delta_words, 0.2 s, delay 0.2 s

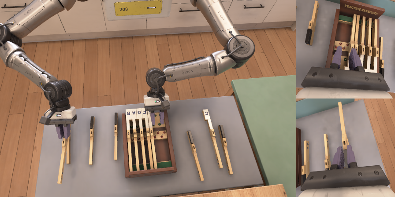R -302 781 251, 4 68 -73, -100 0 -5, 12. L 60 772 309, 8 68 -73, -99 0 -11, 23. Camera 871, 3 88 47, 100 -3 0

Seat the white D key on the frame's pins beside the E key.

R right 98 up 10 away 24 ccw 2 close 12 L right 95 down 4 away 5 tipaway 0
